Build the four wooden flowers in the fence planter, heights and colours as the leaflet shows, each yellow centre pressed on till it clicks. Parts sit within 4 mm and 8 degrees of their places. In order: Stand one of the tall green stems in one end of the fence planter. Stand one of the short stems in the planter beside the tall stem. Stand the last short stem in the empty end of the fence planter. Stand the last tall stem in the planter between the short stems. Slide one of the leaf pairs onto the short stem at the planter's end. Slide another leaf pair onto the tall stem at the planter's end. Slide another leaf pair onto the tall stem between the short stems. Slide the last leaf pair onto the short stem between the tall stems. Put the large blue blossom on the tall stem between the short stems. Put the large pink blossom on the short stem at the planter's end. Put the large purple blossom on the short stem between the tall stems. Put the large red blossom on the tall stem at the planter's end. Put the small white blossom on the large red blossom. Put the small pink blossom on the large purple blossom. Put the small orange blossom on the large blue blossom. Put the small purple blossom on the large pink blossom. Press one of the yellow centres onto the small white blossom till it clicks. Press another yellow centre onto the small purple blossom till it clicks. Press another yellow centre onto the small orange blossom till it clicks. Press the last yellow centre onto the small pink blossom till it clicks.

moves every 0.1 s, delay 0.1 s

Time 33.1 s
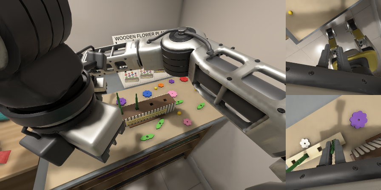C544 R447591341497596529599500512008e518523312 L475553271500600501592500461018e404487272 E487544

R501483500
R502476500
R506472501 L499501501500500500507
R521474502 L494502506
R535479503 L487503514
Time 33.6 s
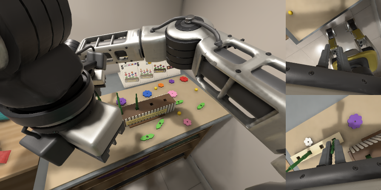C544 R448581341497596529599500512008e520517312 L475553271500600501592500461023e404487272 E487544

R547484505 L479505524501500500500
R555488506 L471507532502500499500
R559492507 L465509538503500499500
R559495506 L461510542503500499500e473520483
R559498506 L460510543503500499500
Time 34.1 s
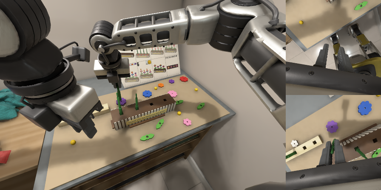C544 R474572344496595530599500512008e547510317 L462557285501600503592500461025e392497267 E487544

R560499506 L460510544504500499500
R560499506e556497487 L460510544504500499500
R558500506 L460510544504500499500
R552501505 L460509544504500499500
R544502505 L460509544504500500500e496509498
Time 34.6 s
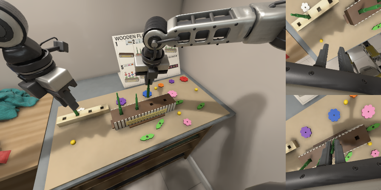C544 R506571347496595530599500512008e577509312 L441562309505600508592499461025e381507260 E487544

R532501504 L464509539504500500500
R520501502 L471507533
R510501501 L479505524502500499500
L486503517
L493501509
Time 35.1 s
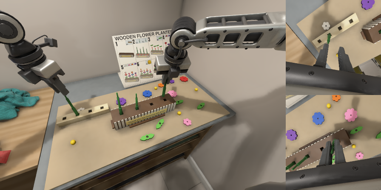C544 R521572348496596529599500512008e590512306 L423567328506599513592500461025e380512261 E487544

hold
hold
hold
R504504496501500500500
R508508493
